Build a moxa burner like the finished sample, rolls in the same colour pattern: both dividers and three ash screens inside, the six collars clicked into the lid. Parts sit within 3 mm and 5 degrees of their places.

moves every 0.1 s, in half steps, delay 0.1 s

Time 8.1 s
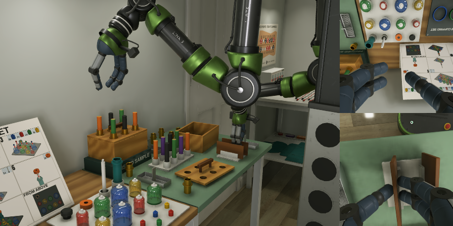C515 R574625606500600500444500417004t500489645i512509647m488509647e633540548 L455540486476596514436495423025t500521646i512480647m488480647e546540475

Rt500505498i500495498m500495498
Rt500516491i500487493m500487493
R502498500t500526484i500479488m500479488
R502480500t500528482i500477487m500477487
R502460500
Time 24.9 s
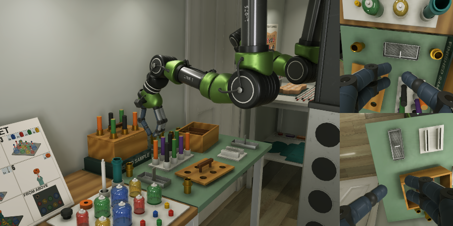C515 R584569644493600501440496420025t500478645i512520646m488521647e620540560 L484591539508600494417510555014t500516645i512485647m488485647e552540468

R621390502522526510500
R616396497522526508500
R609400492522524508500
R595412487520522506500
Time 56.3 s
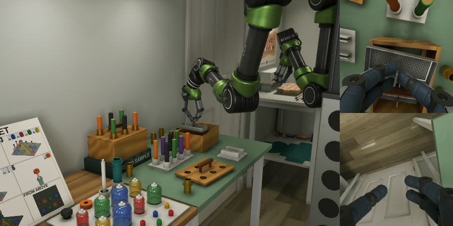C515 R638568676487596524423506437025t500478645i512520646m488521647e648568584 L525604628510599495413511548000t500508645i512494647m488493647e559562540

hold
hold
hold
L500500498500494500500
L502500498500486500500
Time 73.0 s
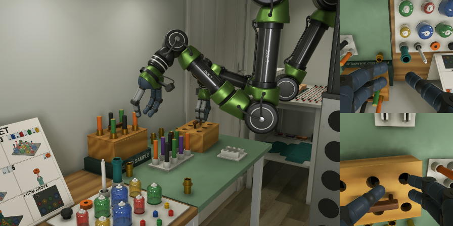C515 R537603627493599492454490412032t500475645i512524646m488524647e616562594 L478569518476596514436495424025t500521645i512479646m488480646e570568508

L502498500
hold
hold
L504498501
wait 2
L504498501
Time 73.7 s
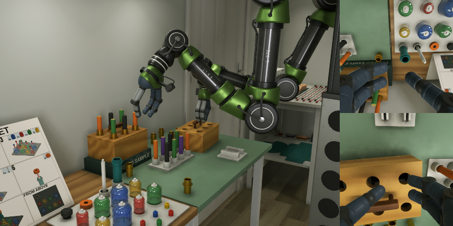C515 R537603627493599492454490412032t500475645i512524646m488524647e616562594 L478568518476596514436495423025t500521645i512479646m488480646e570568507

hold
hold
B500503504
L502498500 B500511516
B500523532
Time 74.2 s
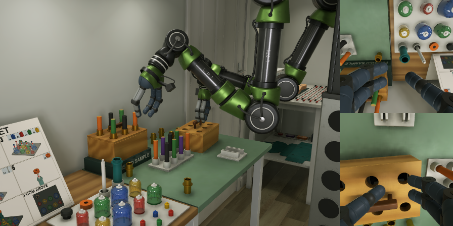C515 R536603626493599492455490411032t500475645i512524646m488524647e615562593 L478568517476596513437495423025t500521645i512479646m488480646e570568507

B500534548
B499543560
B498549568
B498551570
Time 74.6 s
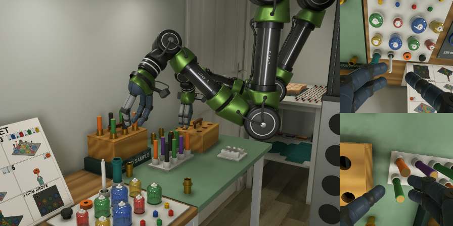C515 R513603601494599491468490406032t500475645i512524646m488524647e598562583 L471568485474596509449495414025t500521645i512479646m488480646e564568491

B498548568
B498543561
B499535549
B499524534
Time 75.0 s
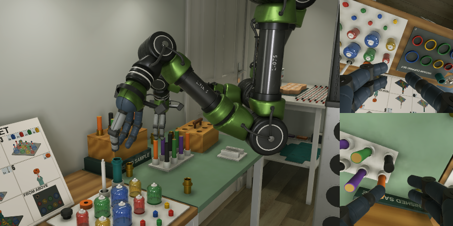C515 R489603563496600491487490401032t500475645i512524646m488524647e576562562 L470569441473596505466495406025t500521645i512479646m488480646e560568465

B500511518
hold
hold
hold
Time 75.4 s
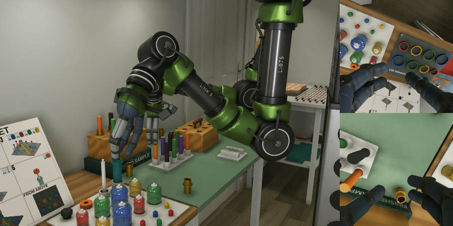C515 R484603555496599490492490401032t500475645i512524646m488524647e569562554 L472568431472596503470495405025t500521645i512479646m488480646e560568457

hold
hold
hold
hold
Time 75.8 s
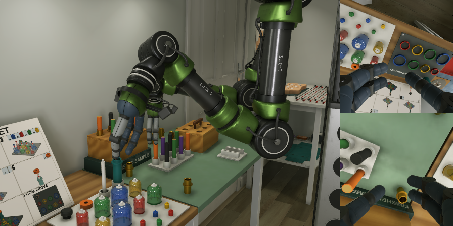C515 R484603555496599490492490401032t500475645i512524646m488524647e569562554 L471568432473596503470495405025t500521645i512479646m488480646e560568457

hold
hold
R486494501500506500500
R465494497500514498500
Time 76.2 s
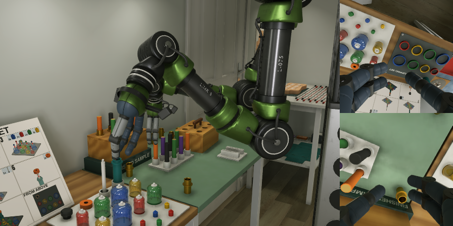C515 R484603555496599490492490401032t500475645i512524646m488524647e569562554 L471568432473596503470495405025t500521645i512479646m488480646e560568457

R431514493500526498500
R407544494497536496500
R399570494497538496500
R405584497497536496500
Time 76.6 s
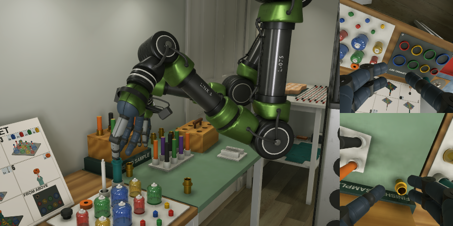C515 R474607554497599490478490403032t500475645i512524646m488524647e560558553 L471568431472596503470495405025t500521645i512479646m488480646e560568457

R430580498500528498500
R457566499500520500500
R482542500
hold
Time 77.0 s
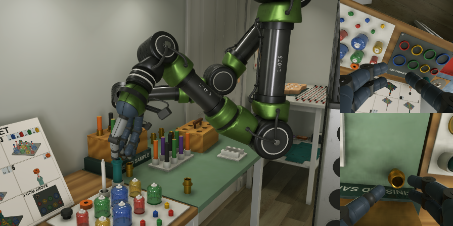C515 R462619553497599490464490407032t500475645i512524646m488524647e543547552 L471568432473596503470495405025t500521645i512479646m488480646e560568457

hold
R502502502
hold
hold
R502514502
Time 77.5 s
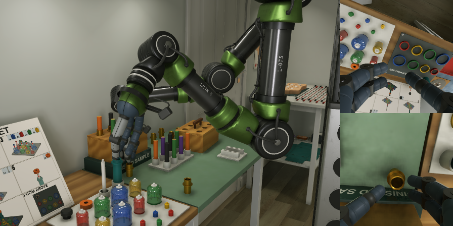C515 R462621553496599490463490408032t500475645i512524646m488524647e542546552 L471568432473596503470495405025t500521645i512479646m488480646e560568457

R502528500
R502538500
R502536500t500503500i500496500m500495500
R502526502t500511500i500488500m500489500
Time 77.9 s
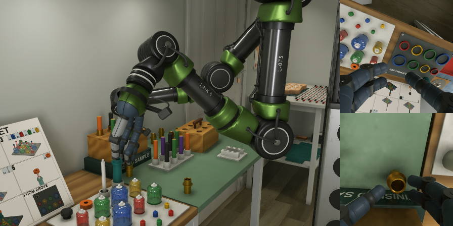C515 R462624553496599490463490408032t500475645i512524646m488524647e540545552 L471568432473596503470495405025t500521645i512479646m488480646e560568457

R502516502t500509497i500493498m500493498
Rt500501500i500498500m500497500
Rt500503499i500497499m500496499
Rt500518493i500484495m500484495
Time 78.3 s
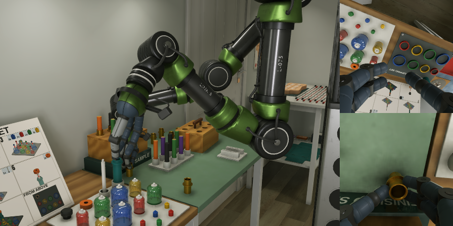C515 R462628553496599490463490408019t500482644i512518646m488517646e539543551 L471568432473596503470495405025t500521645i512479646m488480646e560568457

Rt500532482i500473488m500474488
Rt500536477i500469484m500468483
Ri500470485
R502496502t500532480m500467482
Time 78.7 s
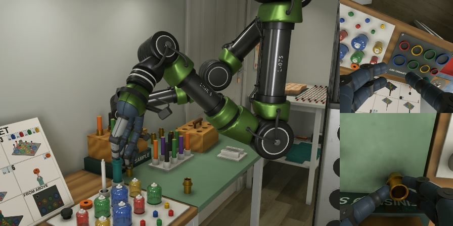C515 R461628553496599490463490408014t500486643i512516646m488517647e539543551 L471568432473596503470495405025t500521645i512479646m488480646e560568457

R504478501
R505454503
R506422507
R511400514
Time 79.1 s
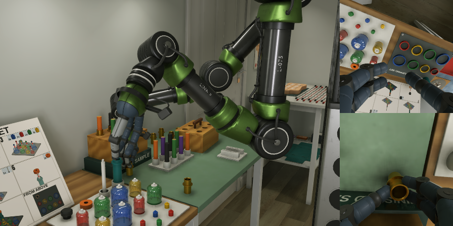C515 R461625553496599490463490408014t500486643i512516646m488517647e540544552 L471568432473596503470495405025t500521645i512479646m488480646e560568457

R523386532
R538388556
R556408587
R574434614
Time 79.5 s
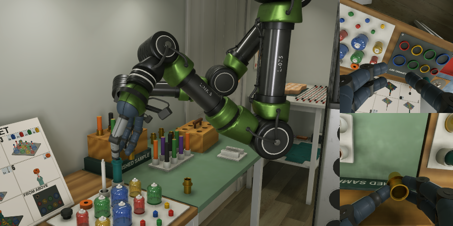C515 R464610557496599490463489408014t500486643i512516646m488517647e546549554 L471568431473596503470495405025t500521645i512479646m488480646e560568457

R589454629498498500500
R597464636t500532481m500466481
R602466632
R604466632
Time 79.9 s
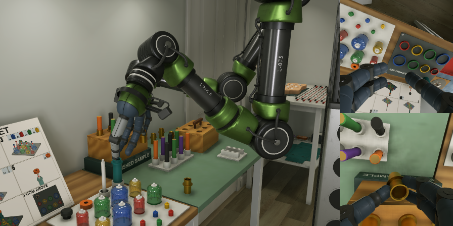C515 R475600575495599489463488408014t500486643i512516646m488517647e557556561 L471568432473596503470495405025t500521645i512479646m488480646e560568457

R607466627
R611468625
R614468622
R618468619
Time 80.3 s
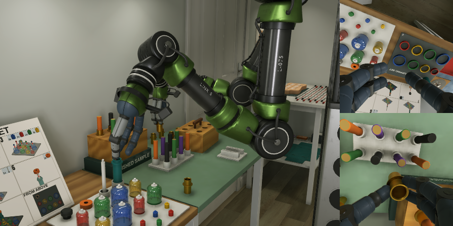C515 R491595595495599489464488408014t500486643i512516646m488517647e568561566 L471568432473596503470495405025t500521645i512479646m488480646e560568457

R621466616
R625466612
R628466607
R631468604500498498500
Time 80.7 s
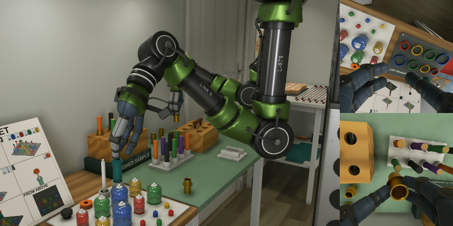C515 R509590614495599489464488408014t500486643i512516646m488517647e578564570 L471568432472596503470495405025t500521645i512479646m488480646e560568457

R633472602
R631482594t500531482i500470484m500465480
R612514577
R585550556502500500500
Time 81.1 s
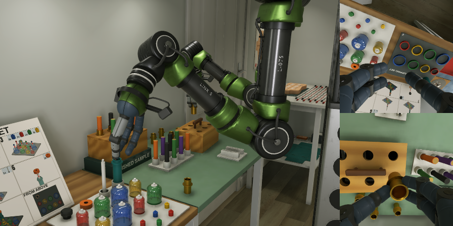C515 R529586630496599488464487407014t500486643i512516646m488517647e586566571 L471568432472596503470495405025t500521645i512479646m488480646e560568457

R554578536
R533588520
R516580509
R509566502
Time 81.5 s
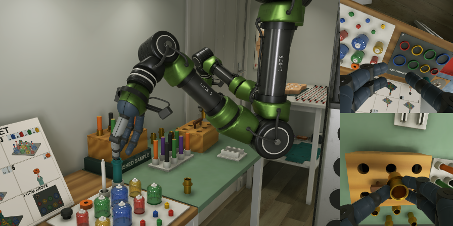C515 R540595638496599488465488407014t500485643i512516646m488517647e592567569 L472568432472596503470495405025t500521645i512479646m488480646e560568457

R504542499
hold
hold
hold
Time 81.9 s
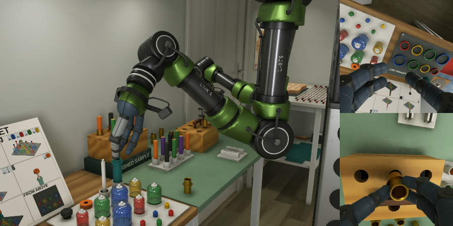C515 R541604638496599489464488407014t500485643i512516646m488517647e594567567 L471568432472596503470495405025t500521645i512479646m488480646e560568457

hold
hold
R502500500498500502500
R502502500497500507500t500531483m500465479
R502506500
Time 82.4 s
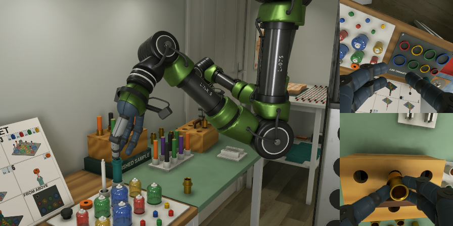C515 R540604638495599489464488407014t500485643i512516646m488517647e594567567 L471568432472596503470495405025t500521645i512479646m488480646e560568457

R502508498
R502512498
R502514498
R502512500
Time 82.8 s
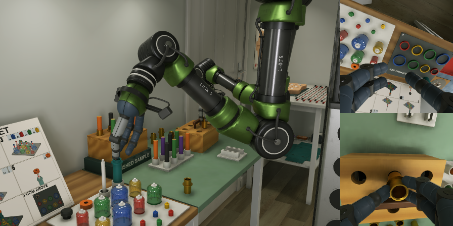C515 R540606638493599488465486407014t500485643i512516646m488517647e595567566 L471568432472596503470495405025t500521645i512479646m488480646e560568457

R502506500
hold
hold
R502512500
R502526500
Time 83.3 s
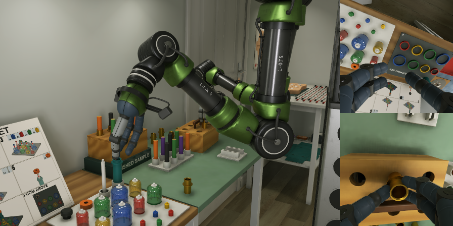C515 R540607638493599488465486407014t500485643i512516646m488517647e595567566 L471568432472596503470495405025t500521645i512479646m488480646e560568457

R502536500
R502538500t500530484i500470484m500464478
R502534500
R502530498
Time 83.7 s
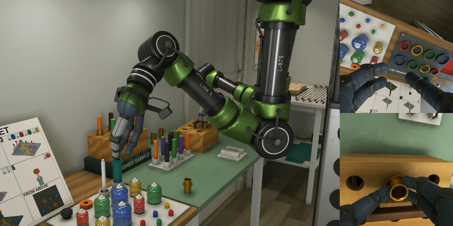C515 R540612638493599488465486408014t500485643i512516646m488517647e596567566 L471568432472596503470495405025t500521645i512479646m488480646e560568457

R502528498
R502534498
Rt500534479i500471485m500468483
hold
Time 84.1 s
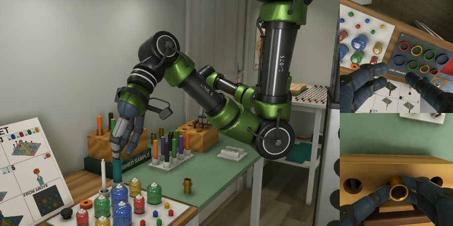C515 R541613638492599489465487407014t500485643i512516645m488517647e596567565 L472568431472596504470495405025t500521645i512479646m488480646e560568457

R502520500
R502506498
R502500498
R502496498
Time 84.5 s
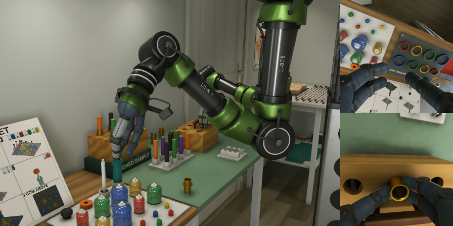C515 R541613638492599488465486407014t500486642i512516645m488518647e596567566 L472568431472596503470495405025t500521645i512479646m488480646e560568457

R502494498
hold
hold
hold
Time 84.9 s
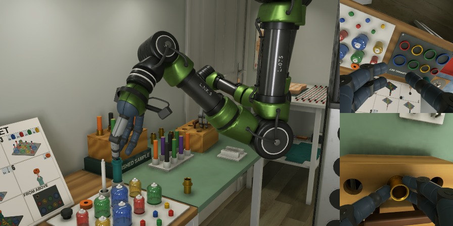C515 R540613638493599488465486408014t500486643i512516646m488517647e596567565 L471568432473596503470495405025t500521645i512479646m488480646e560568457

hold
hold
R502500500t500518492i500484494m500483493
R502504500t500499500i500499500m500499500
Rt500498500i500501500m500502500
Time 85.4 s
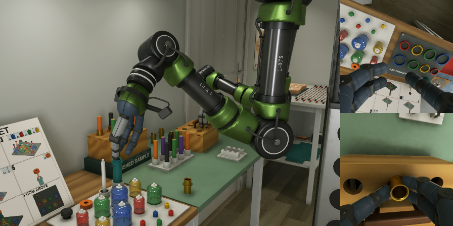C515 R541613638493599488465486408014t500486643i512516646m488518647e596567565 L471568432472596503470495405025t500521645i512479646m488480646e560568457

Rt500497500i500502500m500503500
Rt500497500i500503500m500504500
Ri500502500
hold
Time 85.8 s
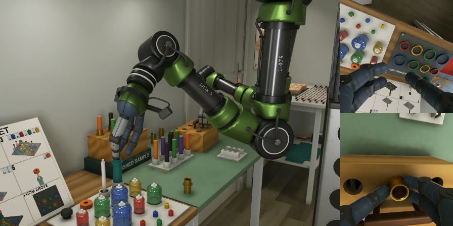C515 R541613638493599488465486407020t500483643i512519646m488520647e596567565 L471568432472596503470495405025t500521645i512479646m488480646e560568457

hold
R502476498
R501452496500498500500t500498501
R496426480500494500500
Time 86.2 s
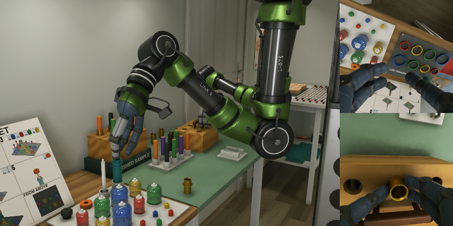C515 R541612638493599488465486408023t500481643i512520646m488522647e596567565 L471568432472596503470495405025t500521645i512479646m488480646e560568457

R491418457500488500500t500498501i500502500m500503500
R481442416500480500500t500497501i500503500
R473476377502470500500t500496501m500502499
R466506352502464498500t500496501
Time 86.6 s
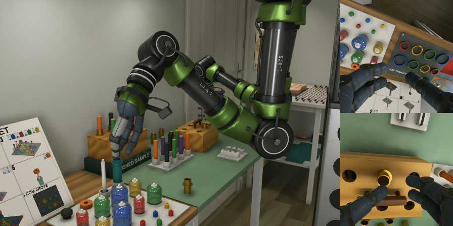C515 R539602631494599488471486405027t500479644i512522646m488524647e596567564 L471568432472596503470495405025t500521645i512479646m488480646e560568457

R466520340500460498500t500497501
R463526336500458500500t500498501
R465528336500458500500
R464528334500458500500
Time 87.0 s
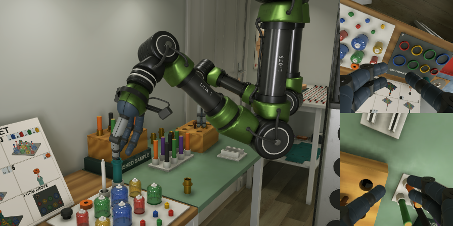C515 R533604606498599488491488401031t500476645i512523646m488524646e605568557 L471568432472596503470495405025t500521645i512479646m488480646e560568457

R464528334498458500500
R464528334498458500500
R462528334498460500500
R464528334500460500500
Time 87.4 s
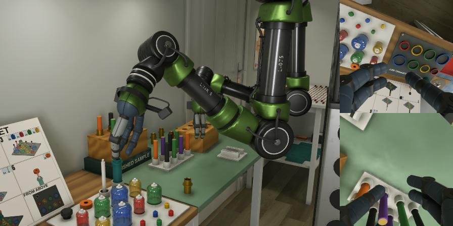C515 R528608584500599489511489401032t500475645i512523646m488524646e613567556 L471568432473596503470495405025t500521645i512479646m488480646e560568457

R462528332500458500500
R462528332500458500500
R462528332498458500500
R464528334498460500500
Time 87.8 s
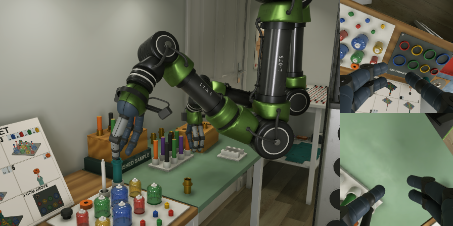C515 R521613556504599490535490407032t500475645i512523646m488524646e610567560 L471568432473596503470495405025t500521645i512479646m488480646e560568457

R465528338498460500500
R468526349498462500500
R471522367498466500500
R477524396498474500500
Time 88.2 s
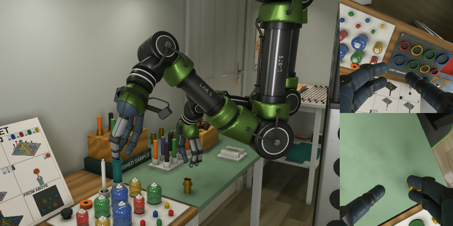C515 R517617534506599492551490415032t500475645i512523646m488524646e601568558 L471568432473596503470495405025t500521645i512479646m488480646e560568457

R485524427498482500500
R492520459
hold
hold
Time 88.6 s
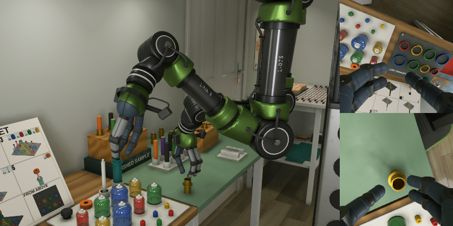C515 R514621520507599492561489422032t500475645i512523646m488524646e595568555 L471568431473596503470495405025t500521645i512479646m488480646e560568457

hold
hold
R502514500
R502528500
R502536500
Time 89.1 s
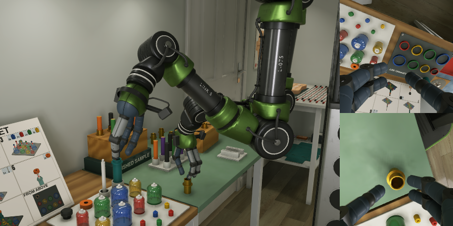C515 R513621520507599491562489422032t500475645i512523646m488524646e595567554 L471568432473596503470495405025t500521645i512479646m488480646e560568457

R502536502t500504500i500497500m500496500
R502526502t500511500i500489500m500489500
R502516502t500508500i500492500m500492500
Rt500510497i500492498m500493498
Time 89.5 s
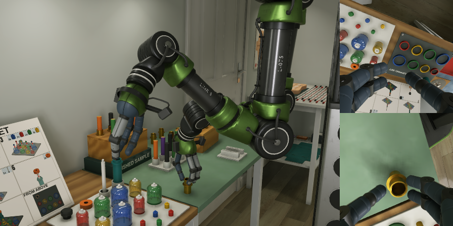C515 R513627519507599491561489422025t500479645i512521646m488521646e595567554 L471568432473596503470495405025t500521645i512479646m488480646e560568457

Rt500522489i500483493m500483493
Rt500534479i500472486m500473487
Rt500534477i500470484m500471485
Rt500533479i500468484
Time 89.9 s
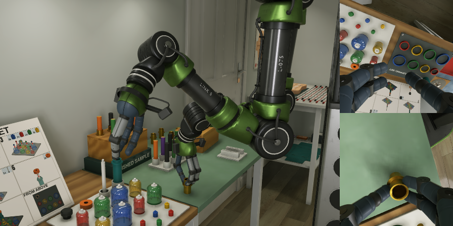C515 R513628520507599491561489422014t500486643i512517646m488516646e595567554 L471568432473596503470495405025t500521645i512479646m488480646e560568457

hold
R502496502t500532480
R504482511500502502500
R505464525500506502500
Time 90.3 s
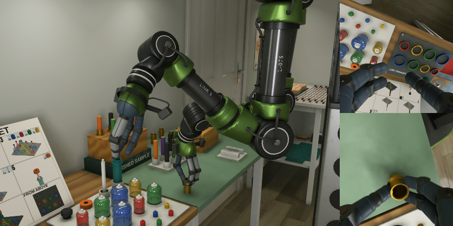C515 R513628520507599491561489422013t500486643i512517646m488515645e595567554 L471568432473596503470495405025t500521645i512479646m488480646e560568457

R507448556500512500500
R511440585500518500500
R515434617500524500500
R515430636500528500500
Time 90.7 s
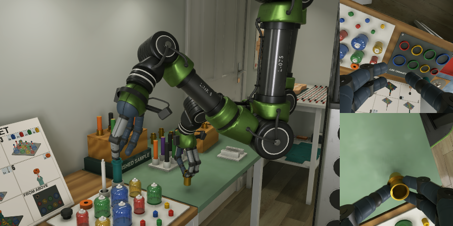C515 R514621526506599491558489419013t500486643i512517646m488515645e597568556 L471568431473596503470495405025t500521645i512479646m488480646e560568457

R518428649500530500500
R517430654500530500500
R519432657502532500500
R518434660502532500500
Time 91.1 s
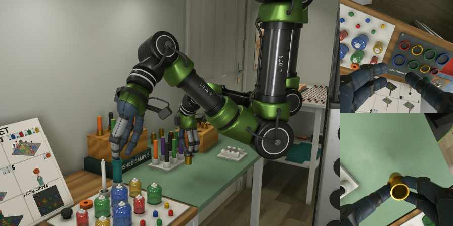C515 R516611548504599489545489411013t500486643i512517646m488515645e604568559 L471568432472596503470495405025t500521645i512479646m488480646e560568457

R520438661502534500500
R519442664502534500500
R519448665502534500500t500531481i500468483
R519452665502534498500
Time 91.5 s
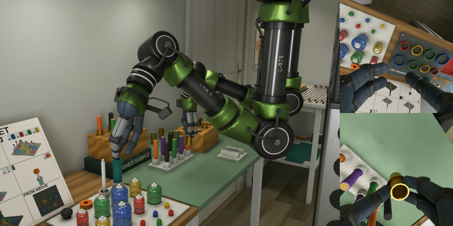C515 R518601572502599489528488405013t500486643i512517646m488515645e604568558 L471568432473596503470495405025t500521645i512479646m488480646e560568457

R520456667500534500500
R518460670500534500500
R518466672500534500500
R518470672502534500500
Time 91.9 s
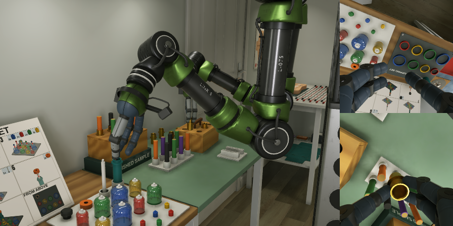C515 R520594598501599488511488401013t500486643i512517646m488515645e598568560 L471568432472596503470495405025t500521645i512479646m488480646e560568457

R518476672502534500500
R518482672502534500500
R519496665502534500500
R517514654502532500500
